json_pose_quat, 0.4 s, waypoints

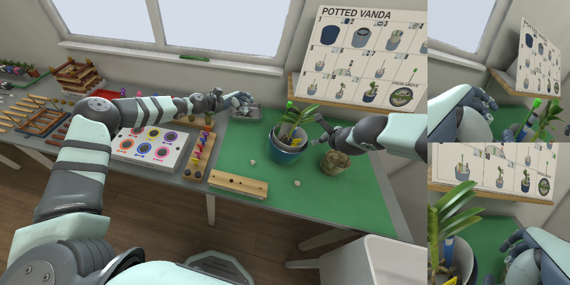R 595 -241 982, 35 33 -88, 70 -72 1, 25, tips 13 14 91, 14 65 91, 5 37 62, -8 34 55. L 637 6 1041, -12 -96 -26, -99 12 0, 21, tips 14 -16 90, 14 -62 92, 5 -37 63, -8 -34 56. Base. Head 15 51. Camera 128 18 1445, 60 16 -78, 25 -97 0
{"right": {"position": [0.595, -0.241, 0.982], "rotation": [0.091, -0.897, -0.366, -0.231], "gripper": 0.025, "thumb": [0.013, 0.014, 0.091], "index": [0.014, 0.065, 0.091], "middle": [0.005, 0.037, 0.062], "ring": [-0.008, 0.034, 0.055]}, "left": {"position": [0.637, 0.006, 1.041], "rotation": [0.456, 0.525, -0.593, 0.405], "gripper": 0.021, "thumb": [0.014, -0.016, 0.090], "index": [0.014, -0.062, 0.092], "middle": [0.005, -0.037, 0.063], "ring": [-0.008, -0.034, 0.056]}, "base": [0.000, 0.000, 0.000], "head": [0.255, 0.895]}

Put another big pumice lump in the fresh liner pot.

{"right": {"position": [0.542, -0.236, 0.907], "rotation": [0.035, -0.850, -0.518, -0.089], "thumb": [0.013, 0.013, 0.090], "index": [0.013, 0.064, 0.091]}, "left": {"position": [0.638, 0.007, 1.041], "rotation": [0.457, 0.525, -0.593, 0.405], "thumb": [0.014, -0.015, 0.090], "index": [0.014, -0.062, 0.091], "ring": [-0.008, -0.034, 0.055]}}
